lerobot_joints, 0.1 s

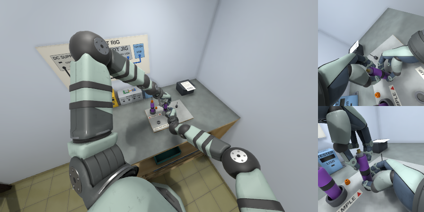R joints 83 -21 59 61 7 36 9, 512 317 43, 10 86 -50, 99 -12 0, 17, tips 13 25 104, 21 54 105, 5 55 105, -8 36 47. L joints 147 32 -5 112 0 0 -43, 512 320 101, -1 0 -100, -97 23 1, 23, tips 13 -21 104, 20 -57 105, 5 -57 105, -9 -34 53. Torso joints 680. Base. Head 39 47. Camera 114 53 612, 53 42 -74, 63 -78 0
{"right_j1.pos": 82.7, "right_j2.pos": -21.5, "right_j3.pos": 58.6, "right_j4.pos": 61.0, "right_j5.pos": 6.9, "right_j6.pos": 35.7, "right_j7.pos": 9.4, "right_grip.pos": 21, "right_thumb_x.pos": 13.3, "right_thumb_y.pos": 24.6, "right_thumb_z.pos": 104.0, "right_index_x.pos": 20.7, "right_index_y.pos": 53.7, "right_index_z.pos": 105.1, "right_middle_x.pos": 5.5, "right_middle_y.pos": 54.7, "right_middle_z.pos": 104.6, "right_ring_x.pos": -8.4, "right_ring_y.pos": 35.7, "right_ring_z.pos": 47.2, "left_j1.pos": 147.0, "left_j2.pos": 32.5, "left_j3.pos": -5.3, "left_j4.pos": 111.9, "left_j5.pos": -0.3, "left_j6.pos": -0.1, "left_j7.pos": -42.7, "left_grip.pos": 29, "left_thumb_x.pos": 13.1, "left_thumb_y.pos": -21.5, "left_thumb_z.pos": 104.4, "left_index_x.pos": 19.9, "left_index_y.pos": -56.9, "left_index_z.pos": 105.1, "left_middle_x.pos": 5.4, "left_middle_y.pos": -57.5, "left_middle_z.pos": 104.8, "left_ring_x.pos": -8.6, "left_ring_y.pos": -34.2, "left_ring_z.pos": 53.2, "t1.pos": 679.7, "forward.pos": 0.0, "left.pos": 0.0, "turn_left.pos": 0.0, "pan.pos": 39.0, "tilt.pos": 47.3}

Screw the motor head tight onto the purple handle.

{"right_j1.pos": 82.5, "right_j2.pos": -21.6, "right_j3.pos": 58.5, "right_j4.pos": 60.7, "right_j5.pos": 6.8, "right_j6.pos": 35.5, "right_j7.pos": 9.3, "right_grip.pos": 3, "right_thumb_x.pos": 15.0, "right_thumb_y.pos": 52.4, "right_thumb_z.pos": 92.1, "right_index_x.pos": 18.0, "right_index_y.pos": 38.8, "right_index_z.pos": 100.0, "right_middle_x.pos": 4.3, "right_middle_y.pos": 41.7, "right_middle_z.pos": 98.5, "right_ring_x.pos": -8.4, "right_ring_y.pos": 35.8, "right_ring_z.pos": 47.2, "left_j1.pos": 145.5, "left_j2.pos": 23.6, "left_j3.pos": 1.0, "left_j4.pos": 116.3, "left_j5.pos": 17.2, "left_j6.pos": 10.9, "left_j7.pos": -7.3, "left_grip.pos": 31, "left_thumb_x.pos": 13.1, "left_thumb_y.pos": -20.9, "left_thumb_z.pos": 104.4, "left_index_x.pos": 19.9, "left_index_y.pos": -57.3, "left_index_z.pos": 105.1, "left_middle_x.pos": 5.4, "left_middle_y.pos": -57.7, "left_middle_z.pos": 104.7, "left_ring_x.pos": -8.6, "left_ring_y.pos": -34.2, "left_ring_z.pos": 53.3, "t1.pos": 679.6, "forward.pos": -0.1, "left.pos": -0.1, "turn_left.pos": 0.0, "pan.pos": 38.8, "tilt.pos": 47.4}
